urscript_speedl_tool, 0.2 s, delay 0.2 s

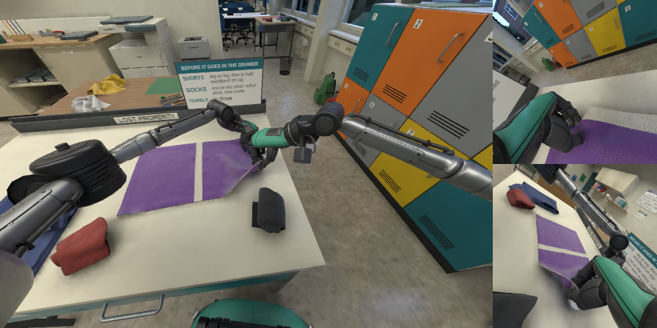R 27 350 330, -16 99 7, -89 -17 42, 0, tips 18 37 125, 21 51 126, 5 46 125, -13 46 122, -28 49 110. L 3 435 508, 0 100 1, -71 1 -71, 19, tips 14 -26 125, 21 -59 126, 4 -60 125, -12 -61 122, -28 -62 109. Base. Head 6 36. Camera 1232, -1 73 69, 100 2 0

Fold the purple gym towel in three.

speedl(in_tool([0.000, 0.000, 0.000, 0.00, 0.00, 0.00]), a=5) # right
rq_move(255) # right
set_thumb([0.000, 0.000, 0.000]) # right
set_index([0.000, 0.000, 0.000]) # right
set_middle([0.000, 0.000, 0.000]) # right
set_ring([0.000, 0.000, 0.000]) # right
set_little([0.000, 0.000, 0.000]) # right
speedl(in_tool([-0.001, 0.010, 0.000, 0.00, 0.00, 0.00]), a=5) # left
rq_move(255) # left
set_thumb([0.000, -0.013, 0.000]) # left
set_index([0.000, 0.017, -0.001]) # left
set_middle([0.000, 0.017, 0.000]) # left
set_ring([0.000, 0.021, 0.000]) # left
set_little([-0.004, 0.016, 0.000]) # left
set_base([0.000, 0.000, 0.00])
set_head([0.00, 0.00])
